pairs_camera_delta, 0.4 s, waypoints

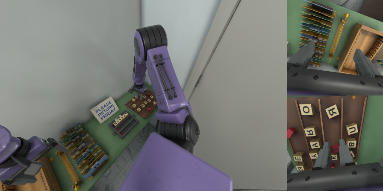R -32 14 788, 0 69 72, -86 -37 35, 23. L -344 245 348, 0 70 72, -53 61 -59, 94. Base. Head -58 46. Camera 633, 0 -69 -72

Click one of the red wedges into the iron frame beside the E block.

R: position x=-102 y=+91 z=-97 rotation rx=-0.2 ry=+3.4 rz=+3.3 grip=-10 | L: position x=+0 y=+0 z=+0 | base forward=+0 left=+0 turn_left=+0.0
